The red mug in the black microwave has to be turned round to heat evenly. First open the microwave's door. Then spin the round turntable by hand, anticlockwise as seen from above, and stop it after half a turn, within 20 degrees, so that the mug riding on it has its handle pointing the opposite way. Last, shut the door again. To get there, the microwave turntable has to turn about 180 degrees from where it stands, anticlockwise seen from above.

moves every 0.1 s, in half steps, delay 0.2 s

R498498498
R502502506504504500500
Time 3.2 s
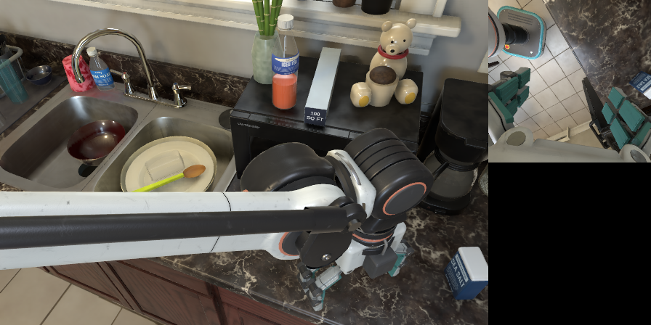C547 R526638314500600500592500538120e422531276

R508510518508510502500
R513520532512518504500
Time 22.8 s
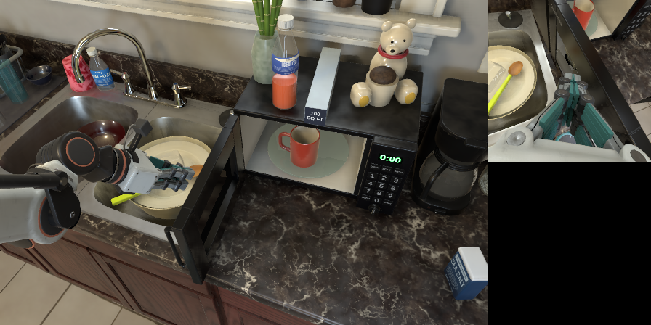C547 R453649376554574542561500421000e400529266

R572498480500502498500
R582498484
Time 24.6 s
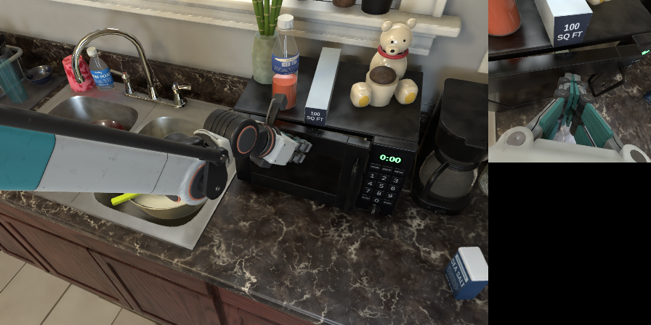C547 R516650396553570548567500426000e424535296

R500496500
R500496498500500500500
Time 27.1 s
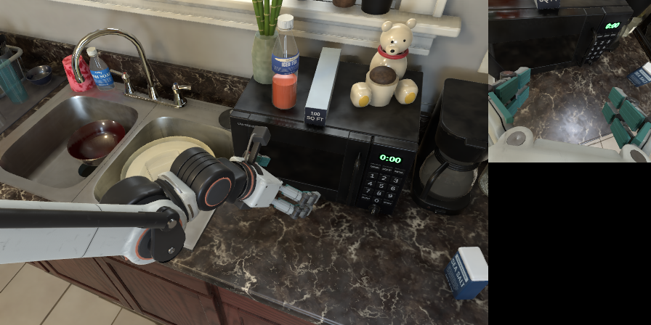C547 R506644367553569549568500427120e407529275

done
